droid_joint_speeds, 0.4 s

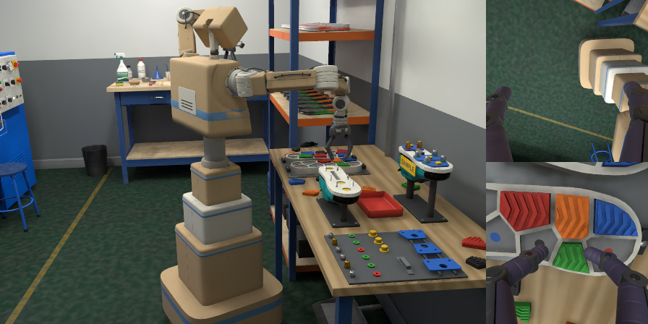R joints 100 46 -112 89 -73 6 153, 418 -369 67, 0 1 -100, 94 -33 0, 40, tips 0 -30 146, 0 27 146. L joints -4 146 30 109 -82 58 -138, 287 371 384, 0 0 -100, 0 -100 0, 126, tips 0 75 146, 0 -74 147. Torso joints 489. Base. Camera -858 -1842 649, 46 84 -30, 87 -49 -2

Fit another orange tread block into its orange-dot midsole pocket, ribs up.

[0.02, -0.49, 0.02, 0.27, 0.04, -0.01, -0.66, 0.61, 0.000, 0.000, 0.000, 0.000, 0.000, 0.000, 0.00, 0.00, 0.00, 0.00, 0.00, 0.00, 0.00, 0.00, 0.000, 0.000, 0.000, 0.000, 0.000, 0.000, 0.000, 0.000, 0.000, 0.000]
